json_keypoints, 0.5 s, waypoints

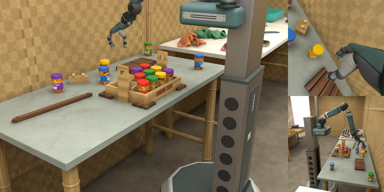R 606 -6 166, 3 -17 -99, 98 20 -1, 61, tips 15 8 124, 21 85 125, 4 85 125. Base. Camera -485 1410 572, 51 -78 -37, -84 -54 -1
{"arm": {"points": [602.1, 14.2, 284.1, 565.7, -13.9, 166.0, 645.4, 2.3, 165.6], "thumb": [15.1, 8.4, 124.4], "index": [20.8, 84.5, 125.4], "middle": [4.0, 84.9, 125.4]}, "base": [0.0, 0.0, 0.000]}

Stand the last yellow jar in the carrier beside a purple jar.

{"arm": {"points": [638.8, 87.6, 250.5, 606.3, 54.1, 132.6, 683.8, 80.8, 132.1], "thumb": [15.4, 8.0, 124.3], "index": [20.7, 85.1, 125.3], "middle": [3.9, 85.5, 125.5]}}
